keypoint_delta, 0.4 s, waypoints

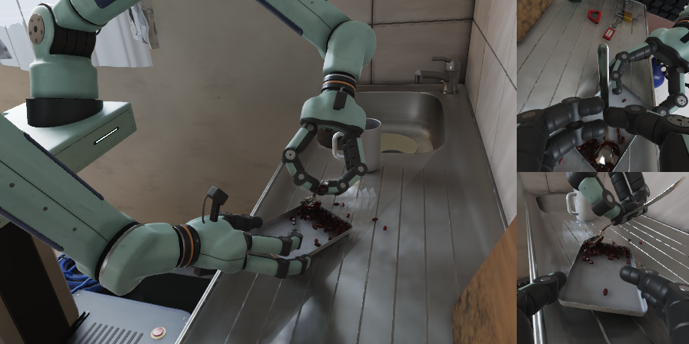R -17 434 580, 68 43 59, 66 0 -76, 86, tips 0 -60 177, 15 31 176, -15 65 178. L 64 376 618, -29 73 -62, -95 -28 12, 0, tips 0 12 159, 15 -8 161, -15 -7 160. Camera 469, -5 47 88, 99 11 0

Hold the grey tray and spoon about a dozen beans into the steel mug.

R500500499510499490490500512t500524498i500500500m500464498 L495499492504508505513510506t500497498i500502499m500501499
